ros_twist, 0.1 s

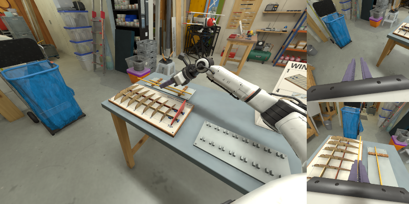R 669 -322 70, 66 39 -64, 51 -86 1, 5. L 481 388 146, 74 -9 -67, -12 -99 0, 20. Base. Head -24 38. Camera 149 -35 411, 72 -32 -62, -40 -92 0

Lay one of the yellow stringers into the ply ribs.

right_twist: {linear: {x: -0.092, y: 0.197, z: -0.001}, angular: {x: 0.00, y: 0.00, z: 0.00}}
right_gripper: {position: 0.000}
left_twist: {linear: {x: 0.000, y: 0.000, z: 0.000}, angular: {x: 0.00, y: 0.00, z: 0.00}}
left_gripper: {position: 0.020}
cmd_vel: {linear: {x: 0.000, y: 0.000}, angular: {z: 0.00}}
head: {pan: 0.00, tilt: 0.00}
